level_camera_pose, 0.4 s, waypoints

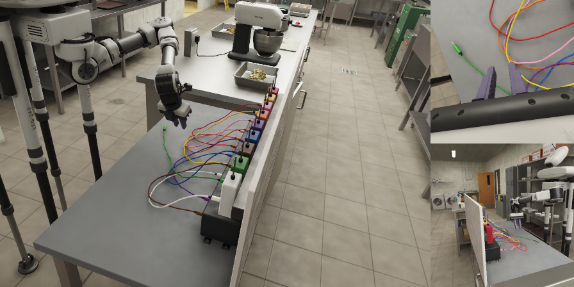R -82 608 1051, 19 89 40, 90 0 -44, 23. Base. Camera 717, 5 55 84, 100 -9 0
R479652513519589540590500456023 B500500500

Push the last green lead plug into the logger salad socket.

R460669540500591541600500499023
